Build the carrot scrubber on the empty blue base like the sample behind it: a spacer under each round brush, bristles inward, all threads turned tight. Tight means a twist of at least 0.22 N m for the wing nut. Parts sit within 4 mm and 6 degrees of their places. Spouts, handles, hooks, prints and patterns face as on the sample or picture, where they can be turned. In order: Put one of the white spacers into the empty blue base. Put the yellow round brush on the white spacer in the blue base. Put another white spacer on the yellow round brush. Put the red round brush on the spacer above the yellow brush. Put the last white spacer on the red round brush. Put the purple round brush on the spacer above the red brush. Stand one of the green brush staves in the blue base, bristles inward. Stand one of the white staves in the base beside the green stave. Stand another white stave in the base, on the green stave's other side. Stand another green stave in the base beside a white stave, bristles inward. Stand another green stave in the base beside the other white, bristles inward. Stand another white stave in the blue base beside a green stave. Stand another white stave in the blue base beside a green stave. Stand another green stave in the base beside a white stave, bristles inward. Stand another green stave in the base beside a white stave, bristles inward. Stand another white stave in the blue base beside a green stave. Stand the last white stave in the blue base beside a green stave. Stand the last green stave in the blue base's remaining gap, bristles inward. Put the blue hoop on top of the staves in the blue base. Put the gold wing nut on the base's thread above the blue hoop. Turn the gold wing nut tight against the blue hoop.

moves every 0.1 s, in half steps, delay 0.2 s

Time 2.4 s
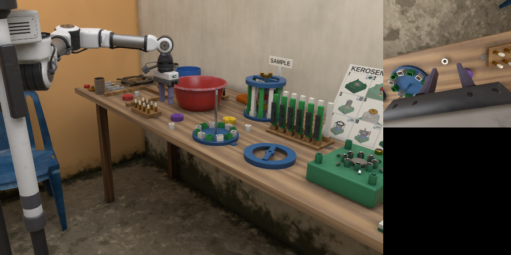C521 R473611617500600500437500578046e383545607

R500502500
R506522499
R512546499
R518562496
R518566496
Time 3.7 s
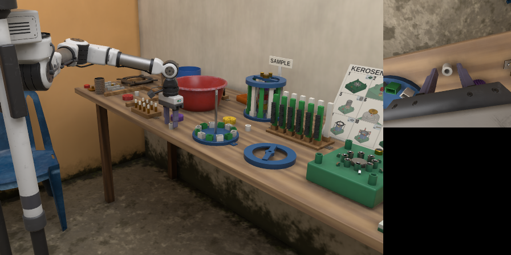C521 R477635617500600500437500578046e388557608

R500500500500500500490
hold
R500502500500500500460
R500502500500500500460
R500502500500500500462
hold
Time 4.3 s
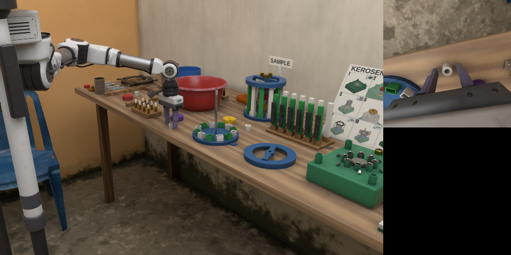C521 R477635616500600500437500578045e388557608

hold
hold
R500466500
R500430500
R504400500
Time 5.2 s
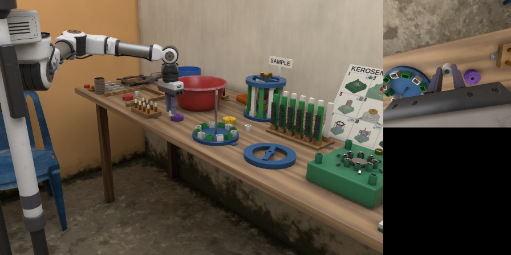C521 R477621616500600500437500578023e388548608

R564406475
R577420470
R587434465
R597450462
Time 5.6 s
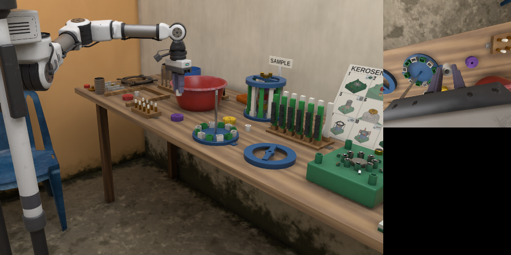C521 R487596612500600500437500578023e396538605

R602462460500500502500
R606476457
R604484457
R589492465
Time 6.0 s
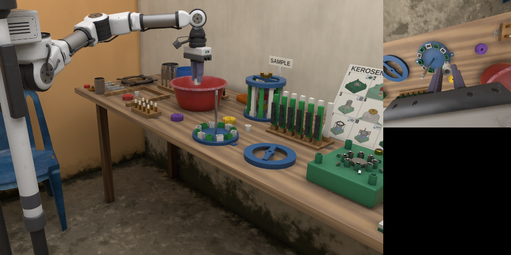C521 R507584605500600500437500577023e416534598

R568498473
R537502486
R514502497
hold
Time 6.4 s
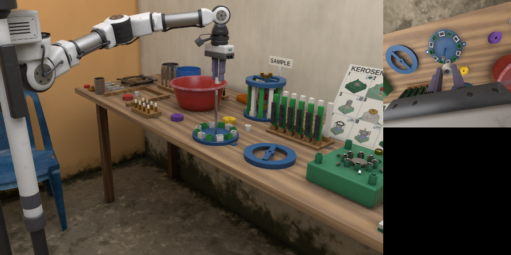C521 R525582597500600500437500577023e436535587

hold
R485512491
R474524485
R477528488
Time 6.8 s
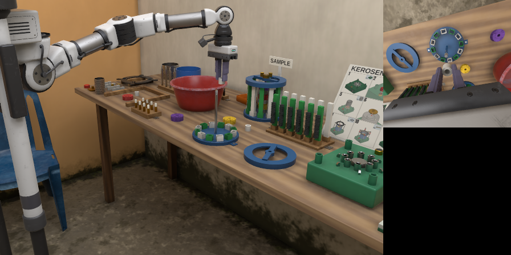C521 R527582597500600500437500578023e437535586

R489526495
R498524498
R500518500
R500518500
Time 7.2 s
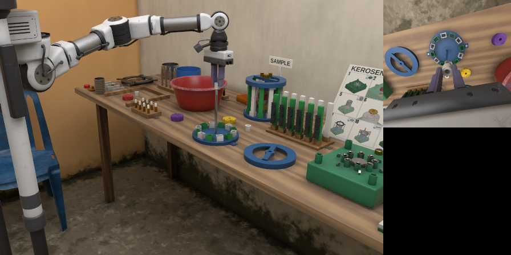C521 R523587595500600500437500577023e433537590

hold
hold
R502500500
R506482503
R518470514
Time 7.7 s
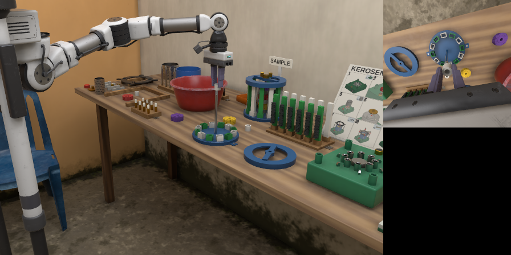C521 R523587595501600500437500577023e432537590

R524468522
R518482516500500500500
R509496507
hold
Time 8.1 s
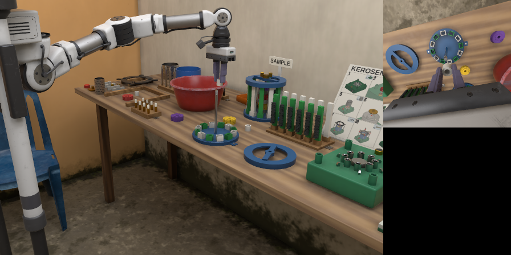C521 R526582597500600500437500578023e436536587

hold
R487510487
R474522479
R476526480
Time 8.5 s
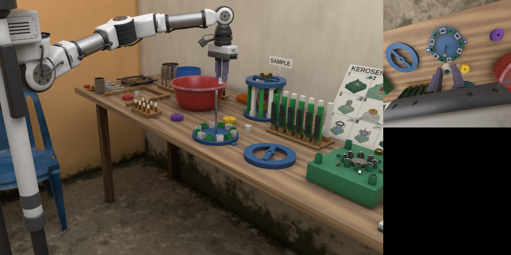C521 R527582598500600500437500578023e438536586

R489526489
R498524496
R500520500
R500518500
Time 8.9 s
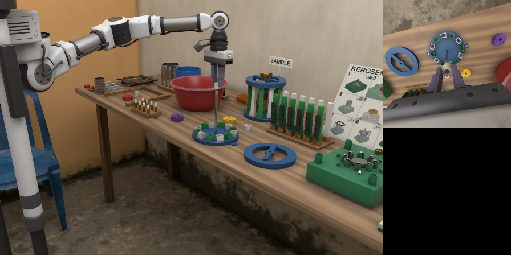C521 R523586595500600500437500578023e433537590

hold
hold
R502498502
R507482505
R518470514
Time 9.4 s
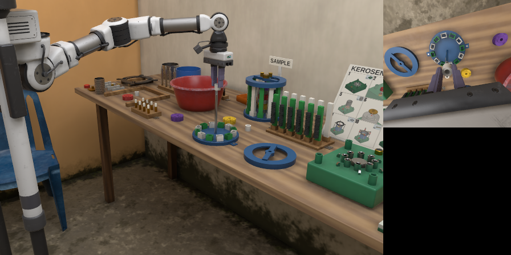C521 R523587594501600500437500577023e432537590

R524470520
R518482516
hold
hold
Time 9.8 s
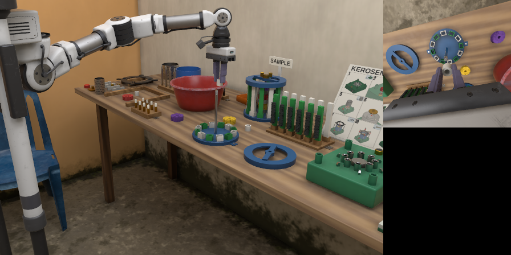C521 R525583596500600500437500578023e436536587

hold
R487510489
R474522481
R474528483
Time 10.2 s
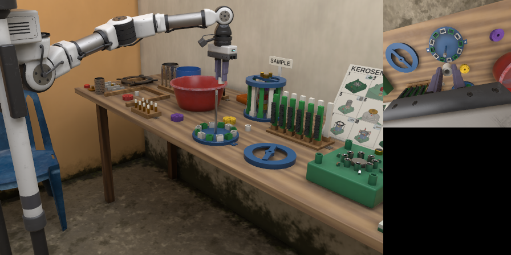C521 R527582598500600500437500578023e437536586

R487526489
R498524496
R500520498
R500518500
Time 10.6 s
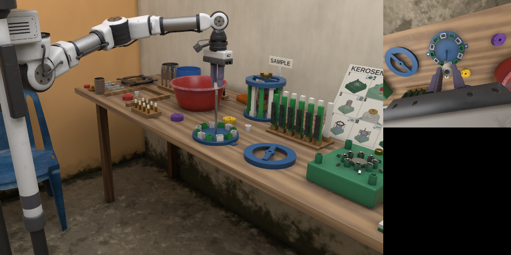C521 R522586595500600500437500578023e432537590

hold
hold
R502498502
R507480505
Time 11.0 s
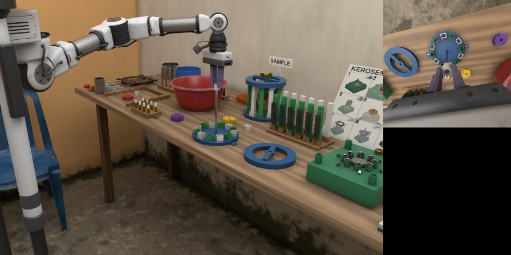C521 R522587595501600500437501577023e432537591

R520470514
R528470519
R522484516
hold
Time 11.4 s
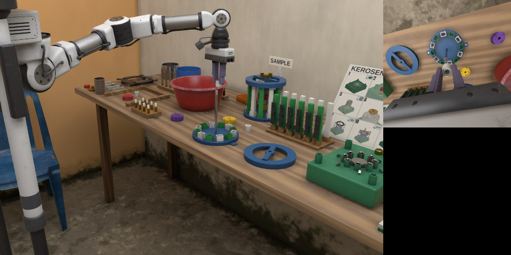C521 R525583596500600500437500578023e434536589

hold
hold
hold
R489510489
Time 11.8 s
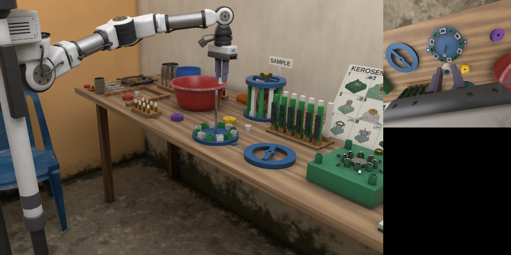C521 R527582598500600500437500578023e438536586

R476522480
R478528482
R489526493
R498522498
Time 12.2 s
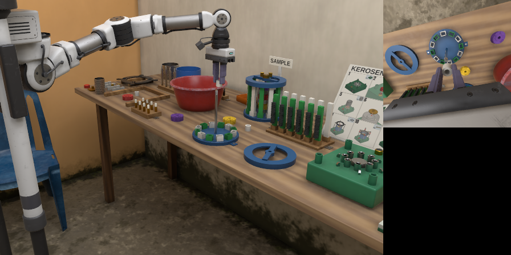C521 R524585596500600500437500578023e435536588

R500520500
hold
R500518498
hold
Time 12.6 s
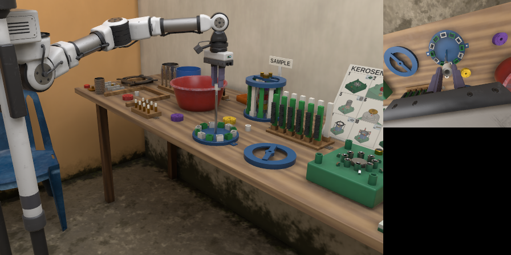C521 R523587595501600500437500577023e433538590

hold
R502500500
R504482504
R515470513
R524468518
